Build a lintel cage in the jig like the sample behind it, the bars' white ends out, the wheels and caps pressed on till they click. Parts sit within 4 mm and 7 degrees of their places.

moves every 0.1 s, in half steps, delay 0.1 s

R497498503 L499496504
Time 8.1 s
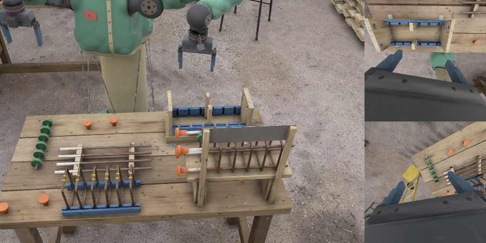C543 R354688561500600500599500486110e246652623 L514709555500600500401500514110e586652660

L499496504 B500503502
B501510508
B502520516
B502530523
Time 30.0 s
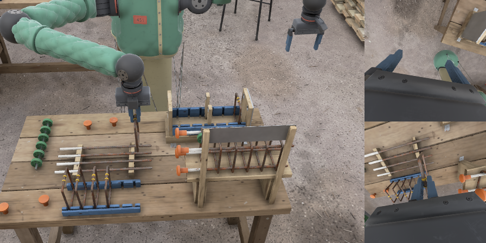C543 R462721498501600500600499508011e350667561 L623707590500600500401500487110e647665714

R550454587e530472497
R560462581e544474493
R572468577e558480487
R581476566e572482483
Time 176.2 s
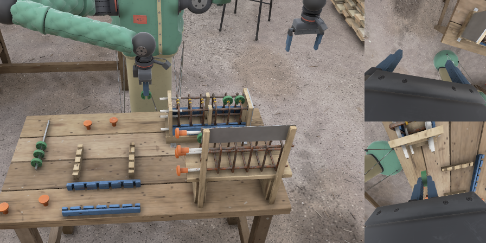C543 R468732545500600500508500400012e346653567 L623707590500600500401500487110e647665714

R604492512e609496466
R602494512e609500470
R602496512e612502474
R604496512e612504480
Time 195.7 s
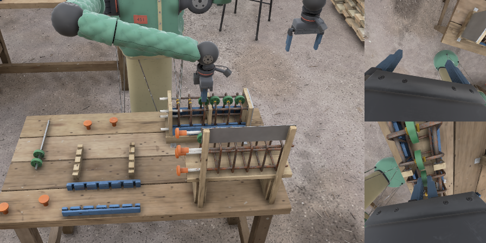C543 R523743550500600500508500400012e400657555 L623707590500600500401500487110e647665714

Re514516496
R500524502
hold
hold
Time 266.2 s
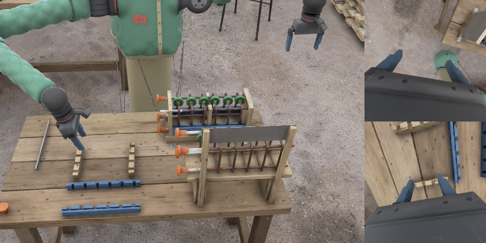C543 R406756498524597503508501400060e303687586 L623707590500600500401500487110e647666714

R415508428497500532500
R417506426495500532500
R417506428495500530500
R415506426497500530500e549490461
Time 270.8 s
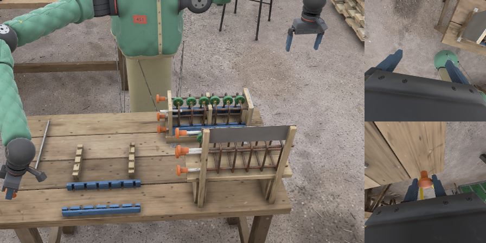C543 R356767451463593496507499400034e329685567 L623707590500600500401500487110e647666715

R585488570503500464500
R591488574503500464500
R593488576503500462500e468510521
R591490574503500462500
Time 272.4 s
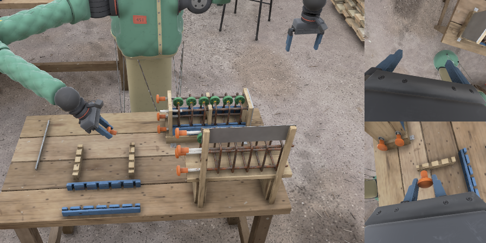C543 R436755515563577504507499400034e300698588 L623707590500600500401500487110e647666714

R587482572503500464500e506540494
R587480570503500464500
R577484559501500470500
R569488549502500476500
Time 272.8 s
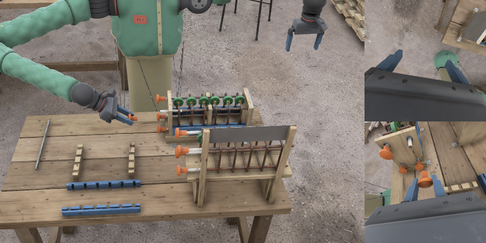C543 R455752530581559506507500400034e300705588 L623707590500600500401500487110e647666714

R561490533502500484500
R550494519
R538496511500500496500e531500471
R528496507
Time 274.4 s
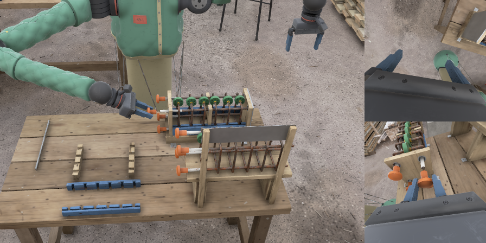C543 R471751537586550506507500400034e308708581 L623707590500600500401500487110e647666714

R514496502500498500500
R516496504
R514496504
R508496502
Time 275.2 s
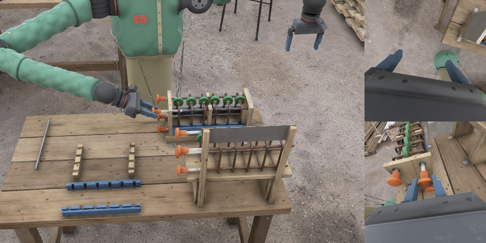C543 R476750537586550507508500400034e311708578 L623707590500600500401500487110e647666714

hold
R506496502
R514496504
R520498504
R522498504
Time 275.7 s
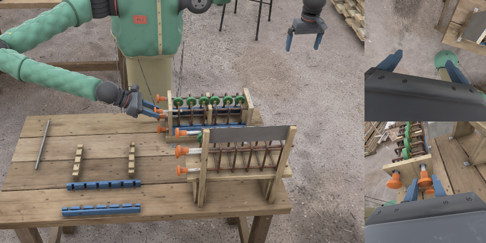C543 R478750537586550507508500400034e313708577 L623707590500600500401500487110e647666714

R522496504
R522496504
R522498504500500498500
R524498506
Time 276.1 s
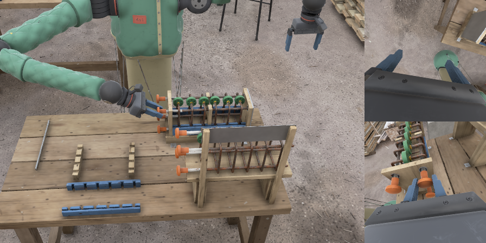C543 R481750537586551507508500400034e315707575 L622707590500600500401500487110e647666714

R524498506
hold
R526498505
R524498506
R518498504
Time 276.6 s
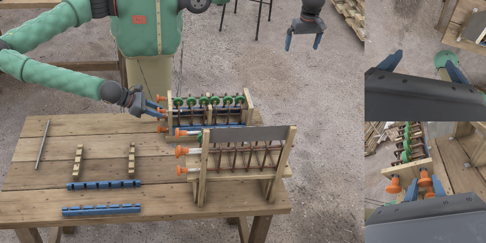C543 R481750537586551507508500400034e316706575 L622707590500600500401500487110e647666714

R510498504
R506498504
R502498504
hold
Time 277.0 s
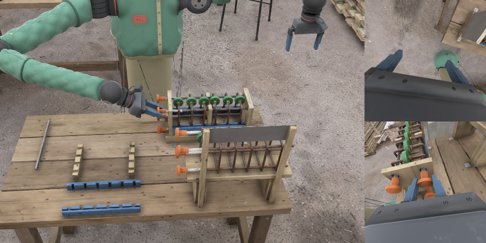C543 R481750537586550507508500400034e315707575 L623707591500600500401500487110e647666715

R502498502
Re508504494
hold
hold
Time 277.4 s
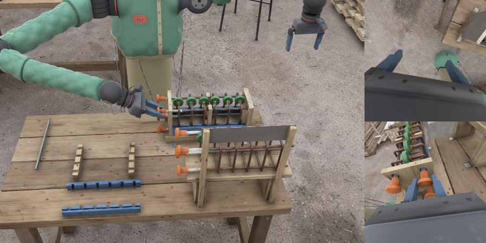C543 R481750537586550507508500400034e315707575 L623707591500600500401500487110e647666715

R500498502
R498498502500500500500
hold
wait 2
R498496502500500500520
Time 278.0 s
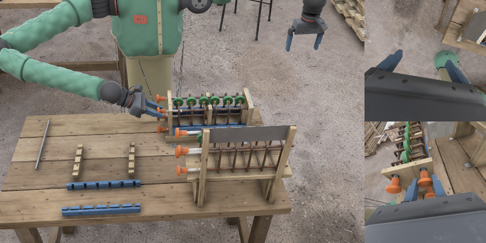C543 R481750537586550507508500400034e315706575 L623707590500600500401500487110e647666714

hold
hold
hold
R496498502
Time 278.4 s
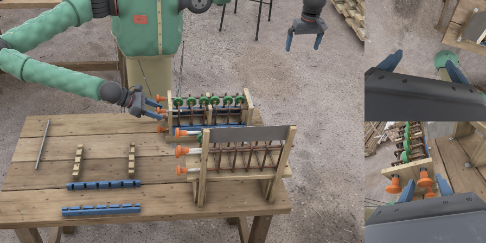C543 R481750537586550507508500400054e315706575 L623707590500600500401500487110e647666714

R488496500
R478490500
R458482499
R438476497
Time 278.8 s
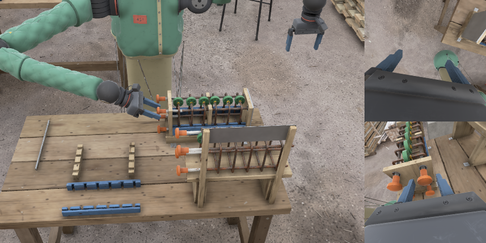C543 R478749537586550507508500400054e313707577 L623707590500600500401500487110e647666714

R424470497500498498500
R418466498
R424464495e455494543
R432466495
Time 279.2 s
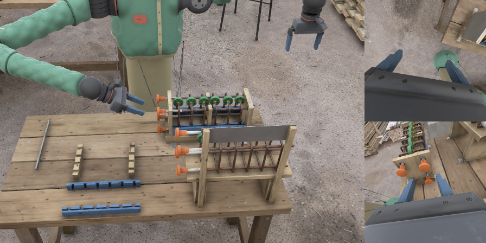C543 R461743536587550507508500400054e302708587 L623707590500600500401500487110e647666714

R450474497
R466484499
R482490500
R490494500
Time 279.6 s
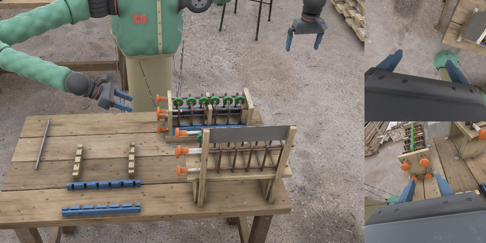C543 R452738535587550507508500400054e295706594 L623707590500600500401500487110e647666714

hold
hold
hold
hold
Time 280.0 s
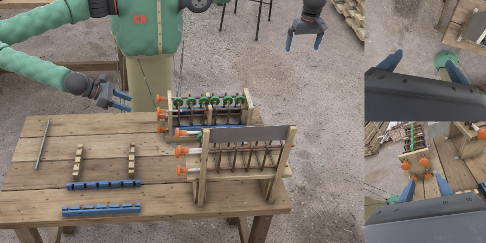C543 R451738535587550507508500400054e294706595 L623707590500600500401500487110e647666714

hold
hold
hold
hold
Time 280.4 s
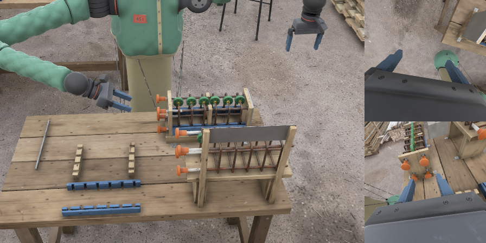C543 R451738535587550507508500400054e294706595 L623707590500600500401500487110e647666714

done
